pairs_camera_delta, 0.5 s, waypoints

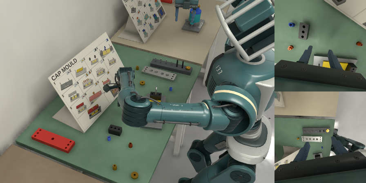R 242 -371 1508, 0 74 68, 99 11 -11, 70. L -46 85 1328, 0 73 68, 27 -66 71, 50. Base. Camera 1046, 1 -74 -68

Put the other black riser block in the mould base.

R: position x=+0 y=+0 z=+0 | L: position x=-53 y=+54 z=-30 rotation rx=-0.4 ry=+1.8 rz=+1.9 | base forward=+0 left=+0 turn_left=+0.0
